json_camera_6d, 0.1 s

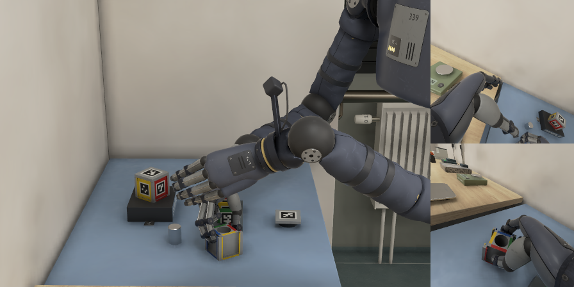R 18 201 1449, 9 98 -16, -84 -1 -55, 42, tips 15 17 124, 23 75 125, 6 74 125, -10 43 56, -22 42 51. L -15 50 1176, -35 23 91, 88 -24 40, 96, tips 15 12 123, 21 -106 124, 4 -106 125, -13 -107 122, -28 -104 102. Camera 718, -1 -94 -34
{"right": {"position": [0.018, 0.201, 1.449], "rotation": [0.538, -0.188, -0.822, -0.838, -0.012, -0.545], "gripper": 0.042, "thumb": [0.015, 0.017, 0.124], "index": [0.023, 0.075, 0.125], "middle": [0.006, 0.074, 0.125], "ring": [-0.010, 0.043, 0.056], "little": [-0.022, 0.042, 0.051]}, "left": {"position": [-0.015, 0.050, 1.176], "rotation": [-0.313, -0.942, 0.123, 0.884, -0.241, 0.400], "gripper": 0.096, "thumb": [0.015, 0.012, 0.123], "index": [0.021, -0.106, 0.124], "middle": [0.004, -0.106, 0.125], "ring": [-0.013, -0.107, 0.122], "little": [-0.028, -0.104, 0.102]}}

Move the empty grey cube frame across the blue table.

{"right": {"position": [0.017, 0.201, 1.449], "rotation": [0.537, -0.188, -0.822, -0.838, -0.012, -0.545], "gripper": 0.043, "thumb": [0.015, 0.016, 0.124], "index": [0.023, 0.077, 0.125], "middle": [0.006, 0.075, 0.125], "ring": [-0.011, 0.043, 0.055], "little": [-0.022, 0.042, 0.051]}, "left": {"position": [-0.015, 0.050, 1.176], "rotation": [-0.313, -0.942, 0.122, 0.883, -0.242, 0.402], "gripper": 0.096, "thumb": [0.015, 0.012, 0.123], "index": [0.021, -0.106, 0.124], "middle": [0.004, -0.106, 0.125], "ring": [-0.013, -0.107, 0.122], "little": [-0.028, -0.104, 0.102]}}
